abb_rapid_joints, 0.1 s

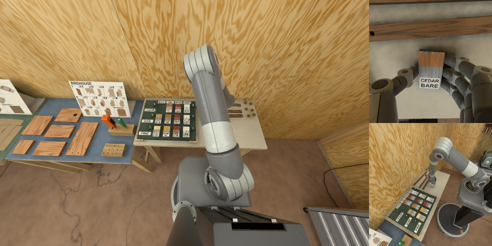R joints -23 53 -39 120 56 39 21, 499 -85 26, 0 0 -100, -10 -99 0, 48, tips 0 -36 176, 30 35 178, 0 35 178, -30 34 178. Torso joints 866. Base. Camera 7 157 879, 50 1 -87, 1 -100 0
MoveAbsJ [-23.3,52.6,-39.0,119.5,55.7,38.8,21.2], vmax, fine, tool0;
g_MoveTo 47.5;
Set_thumb [0.0,-36.3,175.9];
Set_index [30.3,34.8,177.8];
Set_middle [0.0,34.6,177.9];
Set_ring [-30.3,34.3,178.1];
Set_torso [866.3];
Set_base [0.0,0.0,0.0];

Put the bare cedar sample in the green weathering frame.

g_MoveTo 30.7;
Set_thumb [0.0,-18.8,170.9];
Set_index [30.3,26.9,175.8];
Set_middle [0.0,26.1,175.9];
Set_ring [-30.3,25.9,176.1];
